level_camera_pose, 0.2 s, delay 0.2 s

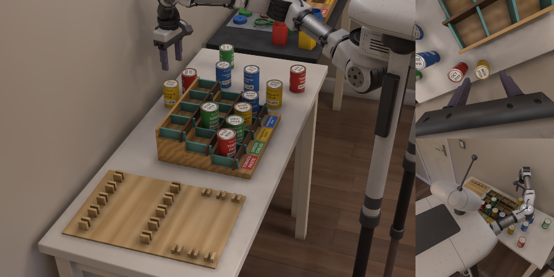R -142 880 1688, 0 100 0, -53 0 -85, 64. Base. Camera 1056, -2 57 82, 100 3 0
R465720672500600500447500415064 B500500500

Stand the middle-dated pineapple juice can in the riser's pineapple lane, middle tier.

R461734678500600500449500414064
